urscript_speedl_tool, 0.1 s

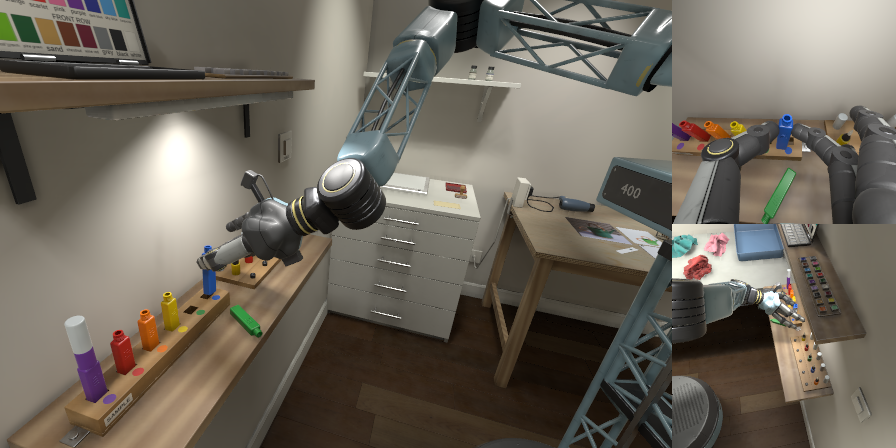R -194 315 534, -83 53 17, 25 9 96, 15, tips 0 -19 176, 30 95 176, 0 20 177, -30 95 176. Base. Camera 443, 3 41 91, 100 -7 0

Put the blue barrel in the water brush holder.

speedl(in_tool([-0.015, 0.010, 0.045, -0.04, 0.08, -0.20]), a=5)
rq_move(254)
set_thumb([0.000, 0.000, 0.000])
set_index([0.000, 0.000, 0.000])
set_middle([0.000, 0.000, 0.000])
set_ring([0.000, 0.000, 0.000])
set_base([0.000, 0.000, 0.00])
